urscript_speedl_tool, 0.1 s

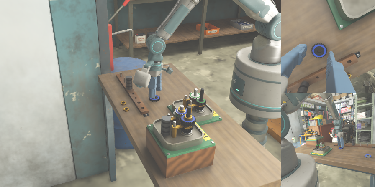R 56 727 1215, -4 100 -8, -41 -9 -91, 61. Base. Camera 1567, 0 51 86, 100 0 0

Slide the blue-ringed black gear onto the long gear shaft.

speedl(in_tool([-0.001, -0.015, 0.063, 0.00, 0.00, 0.00]), a=5)
rq_move(82)
set_base([0.000, 0.000, 0.00])
